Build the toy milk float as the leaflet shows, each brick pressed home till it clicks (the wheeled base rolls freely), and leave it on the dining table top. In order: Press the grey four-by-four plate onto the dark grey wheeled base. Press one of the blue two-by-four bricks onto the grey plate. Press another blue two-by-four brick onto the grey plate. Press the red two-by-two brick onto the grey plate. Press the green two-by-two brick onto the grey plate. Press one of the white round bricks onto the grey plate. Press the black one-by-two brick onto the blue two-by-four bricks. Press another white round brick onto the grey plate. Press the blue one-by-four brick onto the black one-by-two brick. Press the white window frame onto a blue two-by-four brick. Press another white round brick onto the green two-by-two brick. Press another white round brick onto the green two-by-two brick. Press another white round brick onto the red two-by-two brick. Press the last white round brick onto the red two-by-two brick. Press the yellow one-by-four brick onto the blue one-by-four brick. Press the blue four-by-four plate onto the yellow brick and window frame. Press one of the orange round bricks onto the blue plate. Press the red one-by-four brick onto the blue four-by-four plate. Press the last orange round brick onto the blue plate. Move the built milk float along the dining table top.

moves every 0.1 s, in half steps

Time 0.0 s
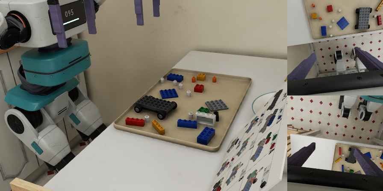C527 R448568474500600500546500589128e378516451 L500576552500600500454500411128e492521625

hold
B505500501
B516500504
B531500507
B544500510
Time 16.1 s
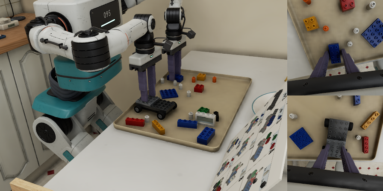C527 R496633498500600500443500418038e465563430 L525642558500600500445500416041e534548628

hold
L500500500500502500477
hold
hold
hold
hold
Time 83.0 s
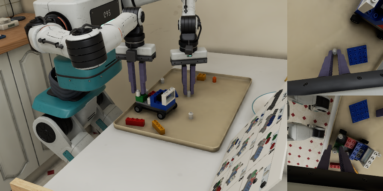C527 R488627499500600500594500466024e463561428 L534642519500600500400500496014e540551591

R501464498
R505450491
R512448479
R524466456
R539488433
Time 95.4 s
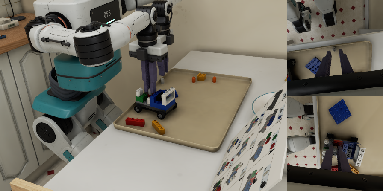C527 R498627499500600500582500443014e466561431 L512634552500600500546500589025e539558622

L501530498
L501532498e503510499
L500528500
L500518500500500500500
L500510500
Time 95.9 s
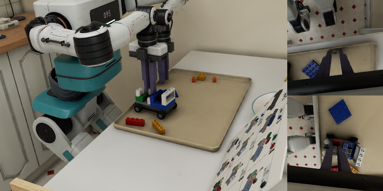C527 R498627499500600500582500443014e466561431 L513641552500600500546500589025e539562621

hold
hold
R500500500500500500510 L500500500500500500475
R500500500500500500508
hold
hold
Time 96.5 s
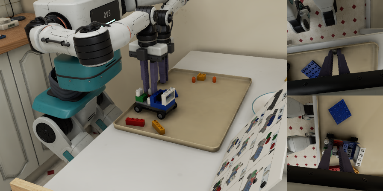C527 R498627499500600500582500443025e466561431 L513642552500600500546500589014e539562621

hold
hold
hold
hold
R500482500 L500482500
R500464500500500500503 L500462500
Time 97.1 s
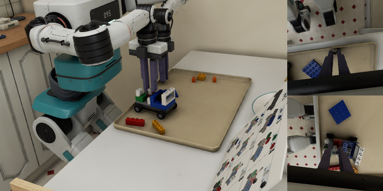C527 R498624499500600500582500443022e466560431 L513639551500600500546500589014e539561621

R500452496500502500500 L497436496500496500500
R501448487500506500518 L496416486500488500500
R499466468500512500500 L492416461502466501500e502446458
R499488447500520500523 L484430434502442501500e506446426
R498500428500528500500 L480460412500426500500e504456402
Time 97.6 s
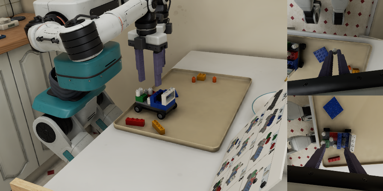C527 R498615491500600500574500433062e461555428 L510619541500600500515500599014e539549612

R499502415500534500513 L478488403500416500500e500470395
R499502410499536502500 L477500401499412502500e492478393
R499506410499536502500 L478502399498414499500e485480398
R500530420498534499500 L477500401498414499500e478482403
R499552431498528499500 L478502408498418499500e473486412
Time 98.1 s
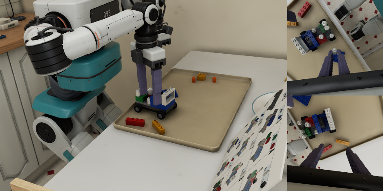C527 R498620467500600500548500412074e443559418 L504619513500600501437499578014e536542583

R500548450500518500500 L483508427498436499500e478494436
R502530471500512500500 L490512451498458499500e485500457
R501514489 L496510477497478501500
R499504497
L500500500498500499500
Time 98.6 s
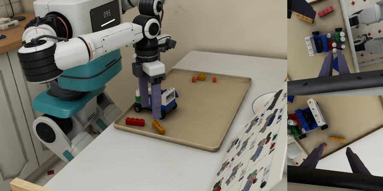C527 R498626461500600500541500409074e438563416 L502621504500600500418500557014e532542572

hold
hold
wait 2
L501502503
L501506503
L499512502
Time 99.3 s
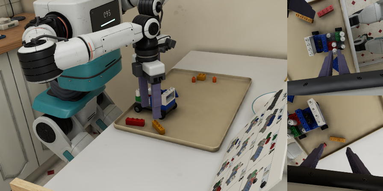C527 R498626461500600500541500409074e438563416 L502621504500600500418500558014e532542572

L500514500
L500518500
L498520499
L498514499
L501508498
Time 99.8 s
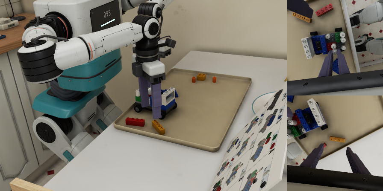C527 R498626461500600500541500409074e438563416 L501626504500600500418500558014e533544571

L500508500
L500510500
L500510500
L500512500
hold
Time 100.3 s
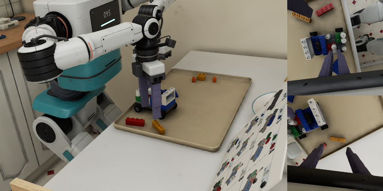C527 R498626462500600500541500409074e438563416 L501627504500600500418500558014e533545571

hold
hold
L499504502
L499500502500500500510
L500500500500500500507
hold
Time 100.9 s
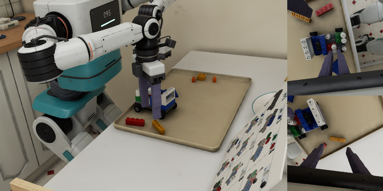C527 R498626461500600500541500409074e438563416 L501627504500600500418500558014e533545571

hold
hold
hold
R502502501 L500496500
R510512503 L500482500
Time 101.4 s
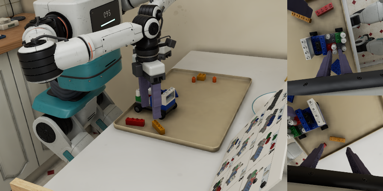C527 R498626462500600500541500409074e438563416 L501627504500600500418500558021e533545571

R520522504 L500468500
R524526506 L503468504
R521524507 L509476512e500482516
R513514505 L527486538502498501500e511488542
R504504500 L546496562500496500503e522498572
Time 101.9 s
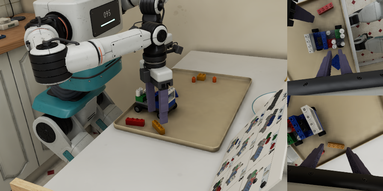C527 R503632463500600500541500409074e444565417 L504620508500600500418500557021e534541576

L560500578500494500500e525504591
L566500588502492501504e519504602
L566500591502492501500e514510608
L566500591500494500500e505510608
L568502592501494498500e496512603
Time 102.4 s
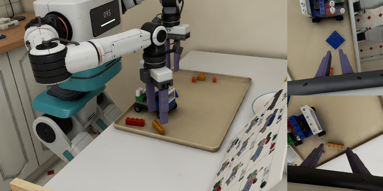C527 R503632463500600500541500409074e443565417 L522620532500600499414500552025e538543606

L569502590503494499500e489516599
L567512589502494501500e484522592
L563524585502494501500e482526583
L548528567501494498500e484524558
L533526543e489516537
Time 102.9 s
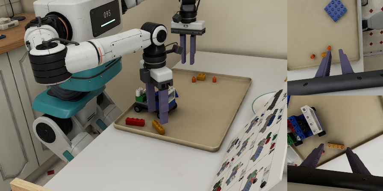C527 R503632463500600500541500409074e443565417 L539624555499600499412500547025e534550630

L516514520e495510518
Le499502502
L500500500
hold
hold
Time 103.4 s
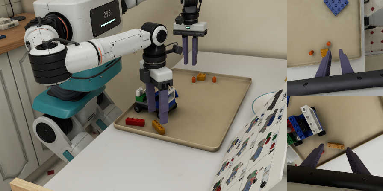C527 R503632463500600500541500409074e443565417 L541626558500600500411500546025e533551632

R501514498
R501526494500502500500
R498534495
R499534497
R500528500
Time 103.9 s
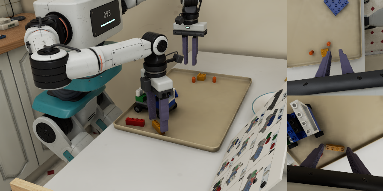C527 R503639462500600500540500408074e443568417 L541626558500600500411500546025e533551632

R500520500
R500510500
hold
R500500500
R500500500500500500476
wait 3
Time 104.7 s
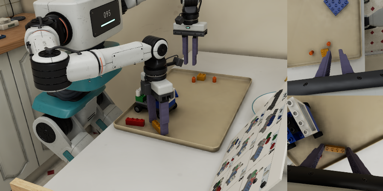C527 R503641462500600500540500409068e443569417 L541626558500600500411500546025e533551632

hold
hold
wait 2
R500484500e501484498
R500462500
R500434500
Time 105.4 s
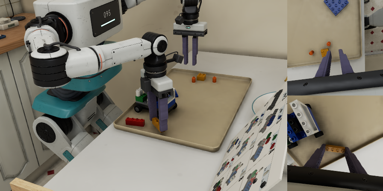C527 R503637462500600500540500409063e443566417 L541626558500600500411500546025e533551632

R501414503500502500500
R500404512500510500500
R500408525499522502500
R502438551499548502500
R502472579500574500500
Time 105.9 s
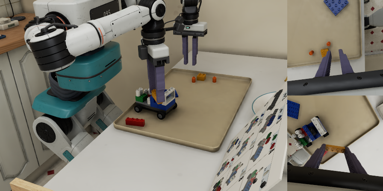C527 R503615466500600500527500404063e447557420 L541626558500600500411500546025e533551632

R501492594500590500500e555470533
R501500598502592501500
R501520585502580501500
R501538564500562500500
R501538535501536498500
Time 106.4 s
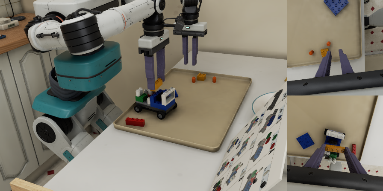C527 R504618492500600499447499415063e462552430 L541626558500600500411500546025e533551632

R498528512503514499500
R499514502
hold
L500500500
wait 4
R500502500
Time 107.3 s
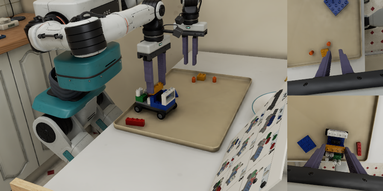C527 R504621493500600500442500418063e463554430 L541626558500600500411500546025e533551632

R500504500
R500504500
R500506500
R500508500
R500510500
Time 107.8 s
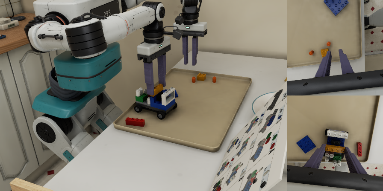C527 R504623493500600500442500418063e463555430 L541626558500600500411500546025e533551632

R500508500
hold
hold
R500514500
R500518500
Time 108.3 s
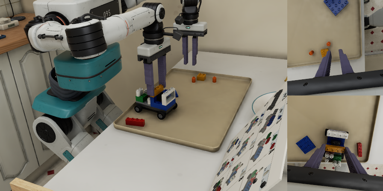C527 R504624493500600500442500418063e463555430 L541626558500600500411500546025e533551632

R499516502
hold
hold
hold
R500508500
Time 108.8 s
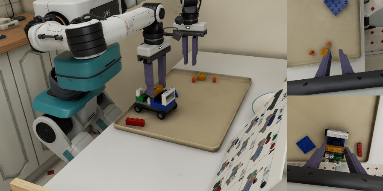C527 R504624493500600500442500418063e463555430 L541626558500600500411500546025e533551632

R500502500500500500510
R499500502
hold
hold
hold
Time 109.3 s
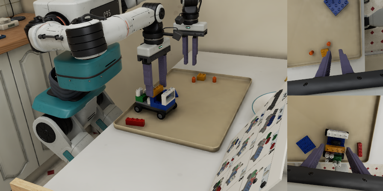C527 R504624493500600500442500418073e463555430 L541626558500600500411500546025e533551632

hold
R500496500
R500482500
R500468500
R503464504500496500500
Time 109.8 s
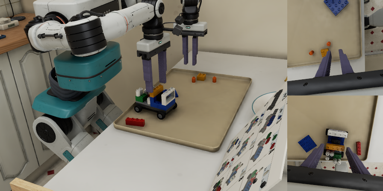C527 R504619493500600500443500418073e463553430 L541626558500600500411500546025e533551632

R507468513500490500500
R516482538500474500500
R524496568499456502500
R533500589499442502500
R537504595500436500500
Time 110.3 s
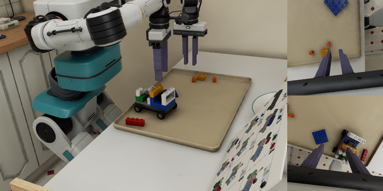C527 R510616510499600499477499403073e474552441 L541626558500600500411500546025e533551632

R535520590501438498500e556508576
R530540578501448498500e544518565
R519560549501468498500e527530538
R508568523503484499500
R503554506
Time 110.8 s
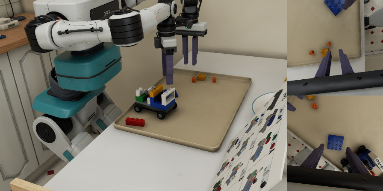C527 R515629524499600500512500401073e485558456 L541626558500600500411500546025e533551632

R502532501501500498500
R500514500
hold
hold
hold
hold
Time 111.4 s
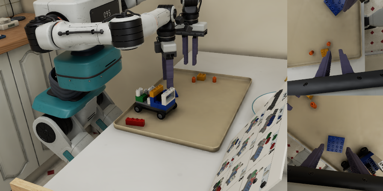C527 R515632524500600500511500401073e485560456 L541626558500600500411500546025e533551632

R501536498
R504566497
R503556499
R500528500
R500510500
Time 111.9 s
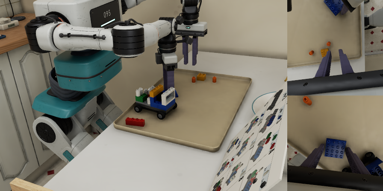C527 R516643524500600500511500401073e486566456 L541626558500600500411500546025e533551632

hold
R500500500
R500500500500502500478
hold
hold
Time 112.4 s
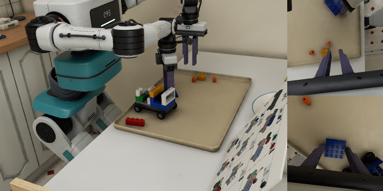C527 R516643524500600500510500401071e486566456 L541626558500600500411500546025e533551632

hold
hold
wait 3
R500482500 L502502496
R500462500 L503506490
R500436500 L505512482
